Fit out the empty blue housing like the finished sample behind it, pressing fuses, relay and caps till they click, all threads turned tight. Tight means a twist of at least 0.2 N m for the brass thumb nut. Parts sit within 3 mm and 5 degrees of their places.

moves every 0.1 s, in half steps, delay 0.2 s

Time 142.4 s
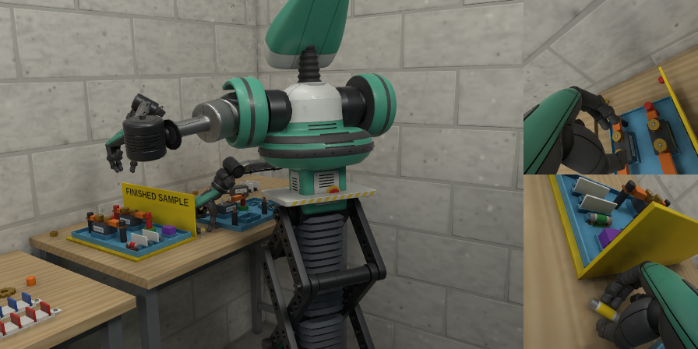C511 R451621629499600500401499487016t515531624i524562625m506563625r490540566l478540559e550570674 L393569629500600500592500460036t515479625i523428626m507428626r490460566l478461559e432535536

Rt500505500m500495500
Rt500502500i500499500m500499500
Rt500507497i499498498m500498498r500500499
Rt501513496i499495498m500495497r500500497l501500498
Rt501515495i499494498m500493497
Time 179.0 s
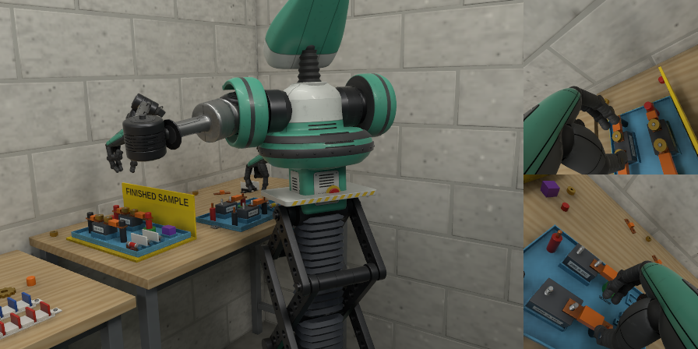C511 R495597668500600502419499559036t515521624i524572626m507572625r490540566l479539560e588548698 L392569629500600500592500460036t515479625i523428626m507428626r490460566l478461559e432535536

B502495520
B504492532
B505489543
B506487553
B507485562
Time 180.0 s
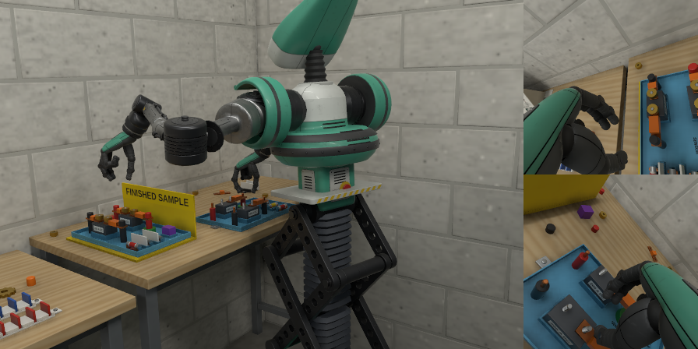C511 R484597662500600502405500532036t515521624i524572626m507572625r490540566l479539560e561548720 L398569593500600500600500490036t515479625i523428626m507428626r490460566l478461559e468535515

B509481579
B509482576
B509482572
B508484565
B507486557
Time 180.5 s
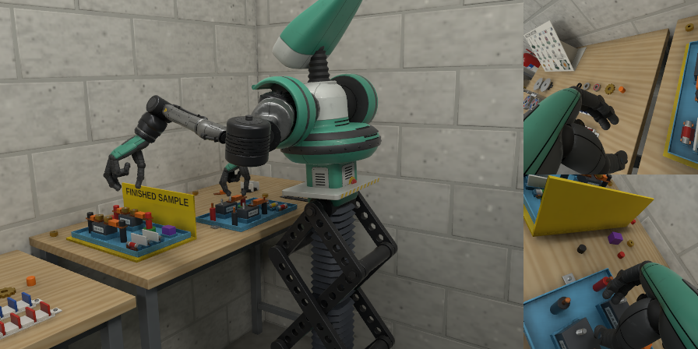C511 R475597652499600502400499500036t515521624i524572626m507572625r490540566l479539560e533548731 L416569560500600500598500522036t515479625i523428626m507428626r490460566l478461559e502535508

B506488548
B504490538
B503493527
B502497515
hold
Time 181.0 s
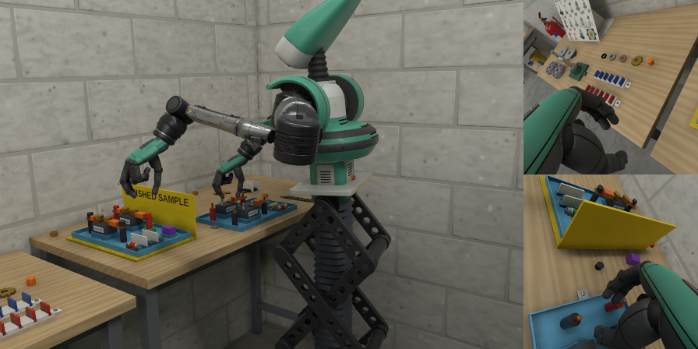C511 R472597647499600501401499484036t515521624i524572626m507572625r490540566l479539560e517548734 L428569546500600500593500537036t515479625i523428626m507428626r490460566l478461559e523535509

hold
hold
hold
hold
hold
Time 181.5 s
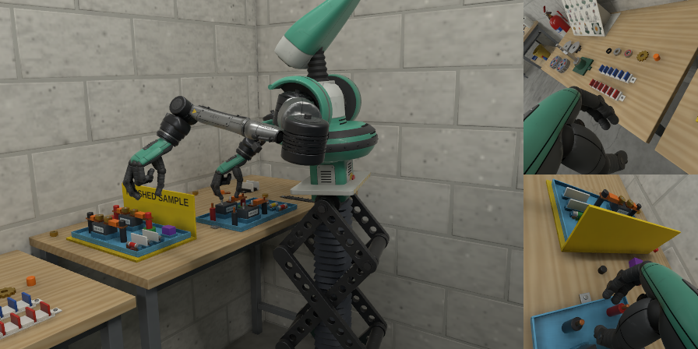C511 R472597646499600501401500483036t515521624i524572626m507572625r490540566l479539560e516548734 L429569545500600500592500538036t515479625i523428626m507428626r490460566l478461559e523535509

hold
hold
R499500518500508500500
R496502543500516500500
R493504568500524500500
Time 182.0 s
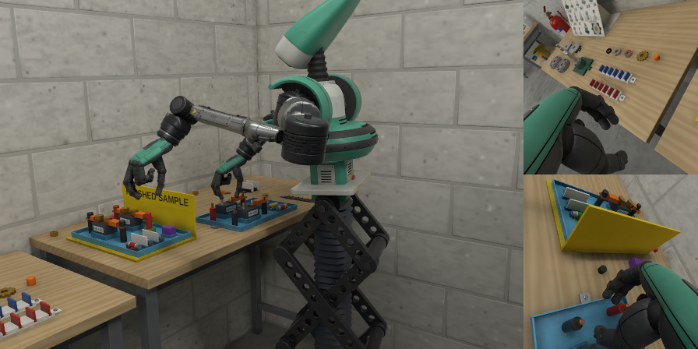C511 R472597647499600502401499485036t515521624i524572626m507572625r490540566l479539560e516548735 L429569545500600500592500538036t515479625i523428626m507428626r490460566l478461559e523535509

R491506584500530500500
R489506595500534500500
R488506602500538500500
R489506604500538500500
R489508604500538500500
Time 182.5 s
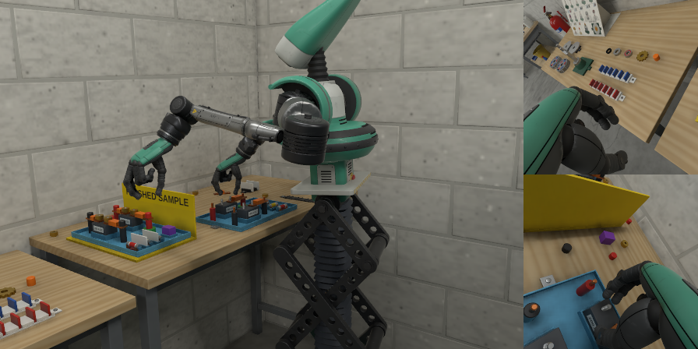C511 R469599672500600501401500517036t515521624i524572626m507572625r490540566l479539560e529546745 L429569545500600500592500538036t515479625i523428626m507428626r490460566l478461559e523535509

R489510604500538500500
R489510604500538500500
R488510602500538500500
R488510602500538500500
R489512604500538500500
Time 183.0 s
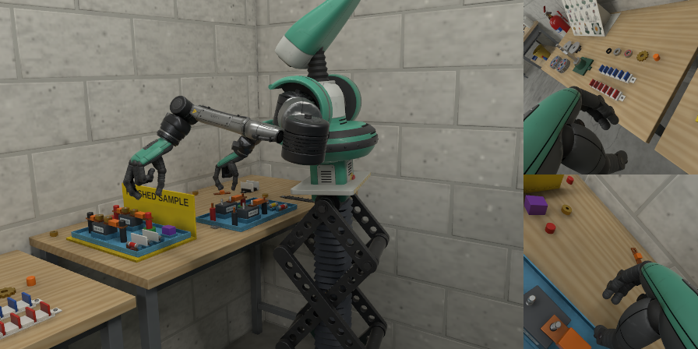C511 R465602699500600500413500549036t515521624i524572626m507572625r490540566l479539560e542543752 L429569545500600500592500538036t515479625i523428626m507428626r490460566l478461559e523535509

R489512604501538502500
R488510602501538502500
R488510602500538500500
R489510604500538500500
R488512602500538500500
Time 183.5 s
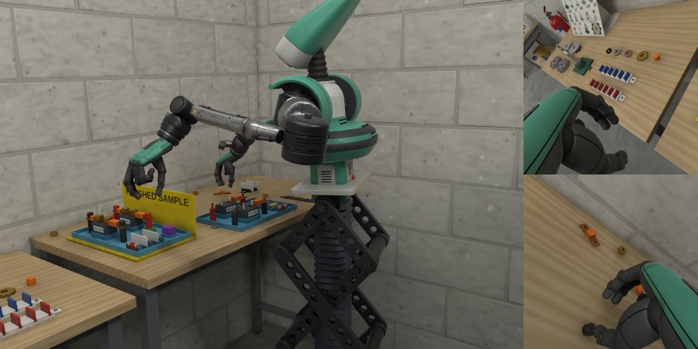C511 R463605724500600500432500574036t515521624i524572626m507572625r490540566l479539560e550542754 L429569545500600500592500538036t515479625i523428626m507428626r490460566l478461559e523535509

R490516601503538501500
R490522601503538501500
R489526595500536500500
R491530584500532500500
R494526563501524502500
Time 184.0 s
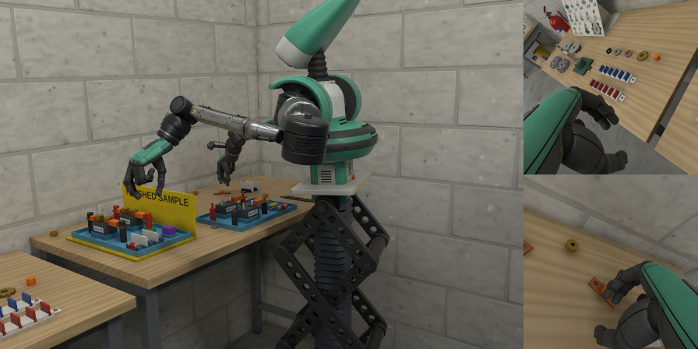C511 R459611753500600499464501593036t515521624i524572626m507572625r490540566l479539560e549543754 L429569545500600500592500538036t515479625i523428626m507428626r490460566l478461559e523535509

R496520543503516501500
R498510522
R499504507500502500500
R500500500
hold
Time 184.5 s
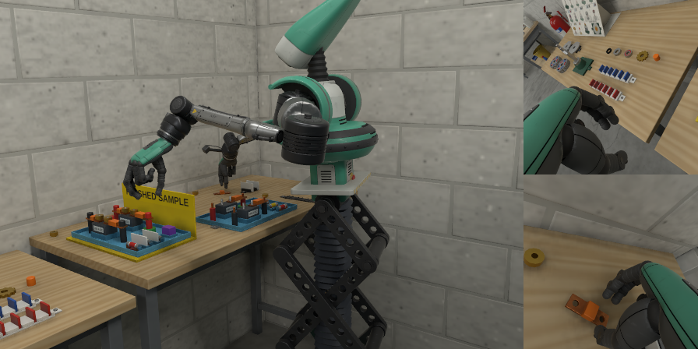C511 R458614761499600500474500597036t515521624i524572626m507572625r490540566l479539560e547544753 L429569545500600500592500538036t515479625i523428626m507428626r490460566l478461559e523535509

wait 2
R498500501
R496504500
R493506499
R493506499
R493506499
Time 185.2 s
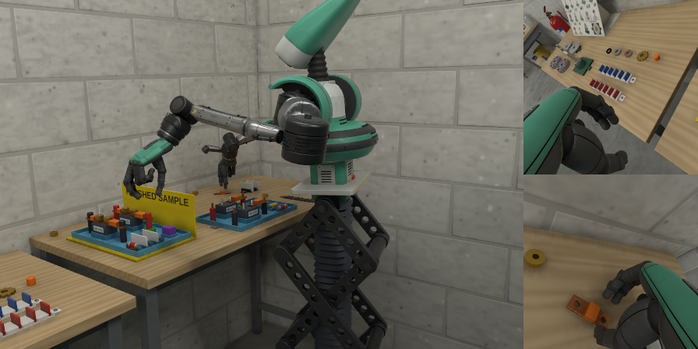C511 R457615761499600500474500597036t515521624i524572626m507572625r490540566l479539560e546545752 L429569545500600500592500538036t515479625i523428626m507428626r490460566l478461559e523535509

R493506499
R491506499
R491506499
R494508500
R498510501
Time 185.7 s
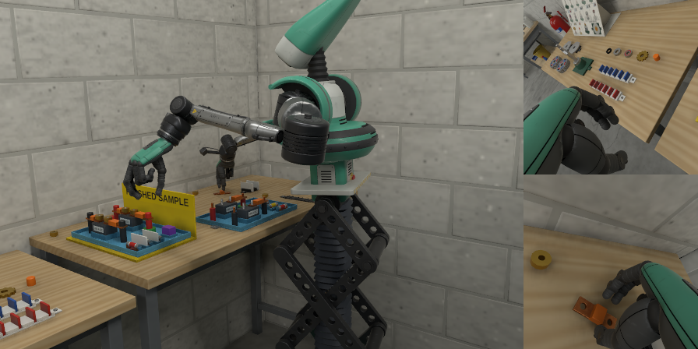C511 R455617760499600500474500597036t515521624i524572626m507572625r490540566l479539560e544546751 L429569545500600500592500538036t515479625i523428626m507428626r490460566l478461559e523535509

R500510500
R500510500
R500510500
R500510500
R500510500
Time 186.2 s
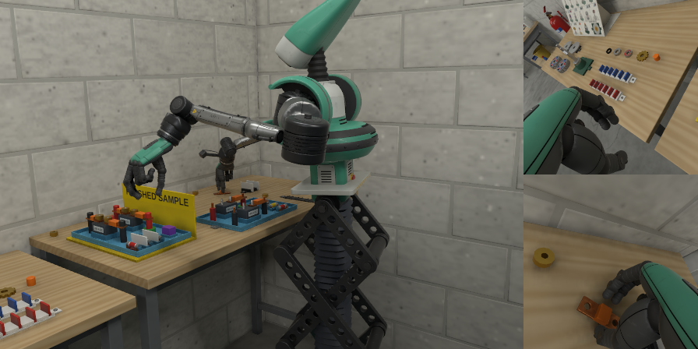C511 R455620761499600500474500596036t515521624i524572626m507572625r490540566l479539560e543547751 L429569545500600500592500538036t515479625i523428626m507428626r490460566l478461559e523535509

R500512500
R500510500
R500500500
hold
Ri500501499
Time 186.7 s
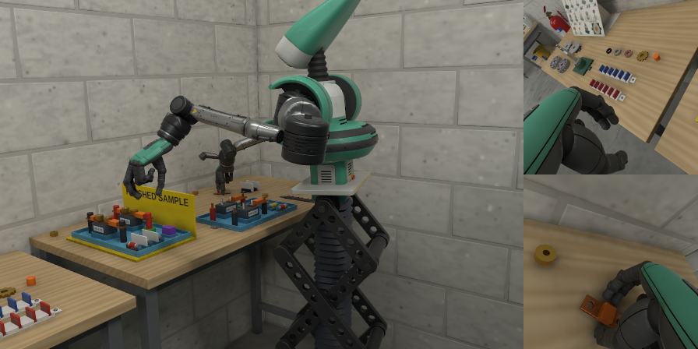C511 R455622760499600500474500597036t515521624i523572626m507572625r490540566l479539560e543547751 L429569545500600500592500538036t515479625i523428626m507428626r490460566l478461559e523535509

hold
Ri500501500
hold
Ri500501500
R502500499t500505500i500495500m500496500
R502498499502500499500
Rm500496500
Rt500504500i500495500m500496500
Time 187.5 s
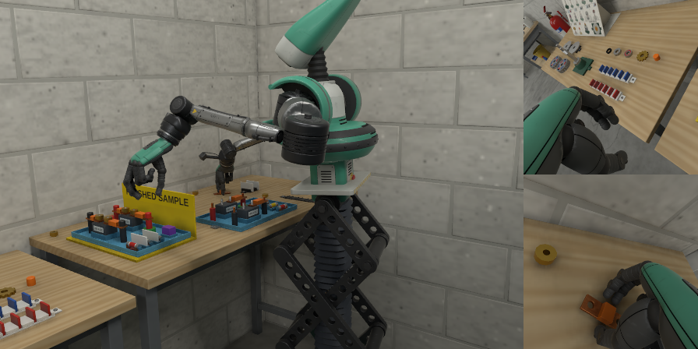C511 R455621760499600500474500597030t515524624i524569625m507569625r490540566l479539560e543547751 L429569545500600500592500538036t515479625i523428626m507428626r490460566l478461559e523535509

Rt500504500i500495500m500496500
Ri500495500m500496500
R500500500t500504500i500495500m500496500
Rt500499500i500500499m500495500
Rt500504499i500498499m499499499
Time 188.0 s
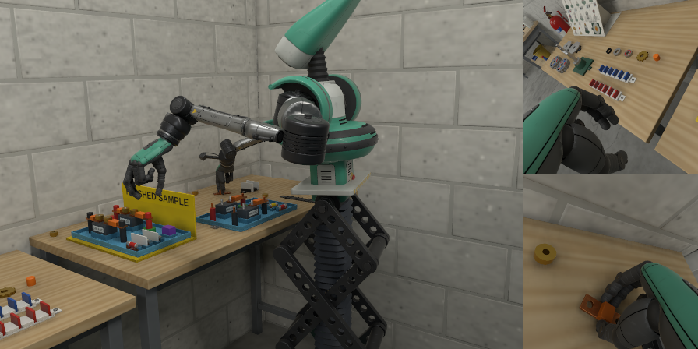C511 R455621761500600501474499597021t515528624i524564626m507564625r490540566l479539560e543547751 L429569545500600500592500538036t515479625i523428626m507428626r490460566l478461559e523535509

Rt501513496i499495498m499496498r500500497l500501498
Rt502520494i499491498m499494497l501500497
Rt502520494i499490498m500492497r500500497l501500497
Ri499490497r500500497l501501497
Rr500500497l501500498
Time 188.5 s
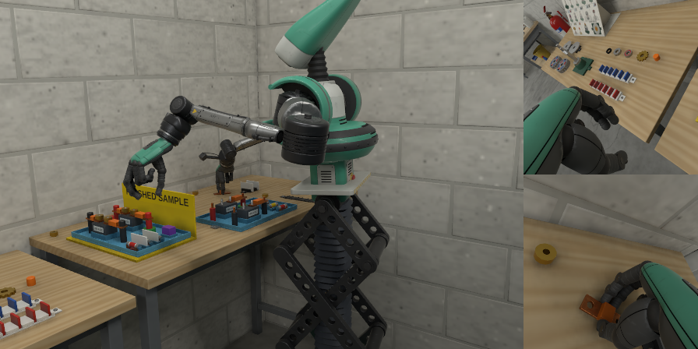C511 R455621760500600501474499597018t515530624i524563625m506563625r490540563l479539557e543547751 L429569545500600500592500538036t515479625i523428626m507428626r490460566l478461559e523535509

Rr500500497l500500498
Ri498490497m499491497r500500497l500500498
hold
Rr500501498l500501498
R500490496
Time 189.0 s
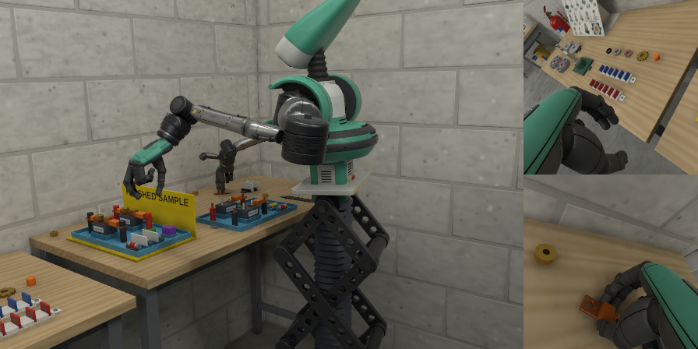C511 R455621760500600501474499597018t515530624i524562625m506563625r490540559l479540554e543547751 L429569545500600500592500538036t515479625i523428626m507428626r490460566l478461559e523535509

R500476485500498500500
R500464463500494500500r499501498l500501499
R504462436500488500500
R504462416500484500500
R505464407500482500500r500502499l500501499
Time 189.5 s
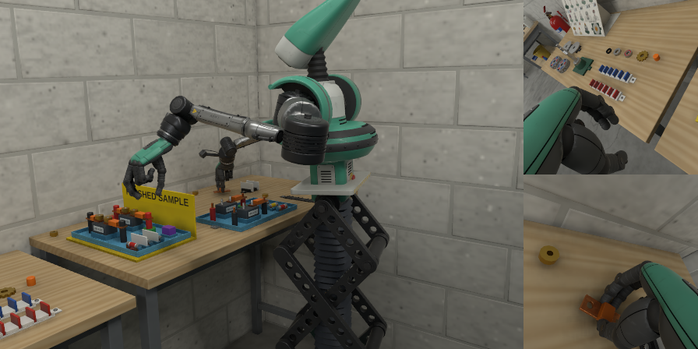C511 R455615753499600501470499595018t515530624i524563625m506563625r490541557l478541552e544546751 L429569545500600500592500538036t515479625i523428626m507428626r490460566l478461559e523535509

R505464403500480500500
R506466400499480498500
R506468398499480498500
R504470399500482500500
R504472399500482500500
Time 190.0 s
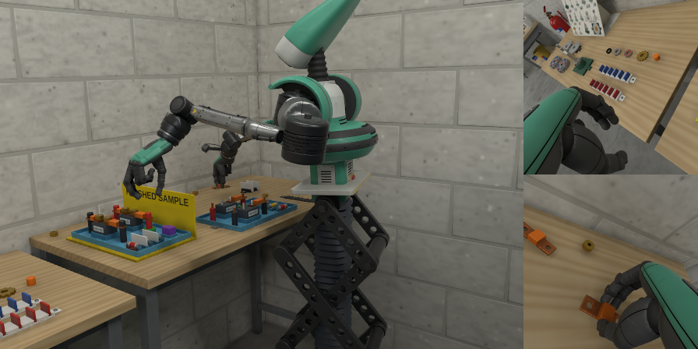C511 R457606727499600501453499588018t515530624i524563625m506563625r490543556l478542551e541545751 L429569545500600500592500538036t515479625i523428626m507428626r490460566l478461559e523535509

R506472398497480499500
R506472398497480499500
R506470398500480500500
R506470398500480500500e442476474
R506470398500480500500e432450472
